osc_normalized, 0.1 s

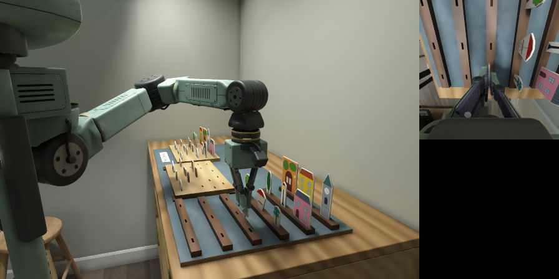R 472 -334 87, 0 0 -100, 71 -70 0, 2. Base. Camera -54 -545 369, 84 49 -23, 50 -87 -1

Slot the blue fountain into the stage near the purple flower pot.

[0.081, 0.116, 0.005, 0.000, 0.000, 0.000, 1.00, 0.000, 0.000, 0.000]
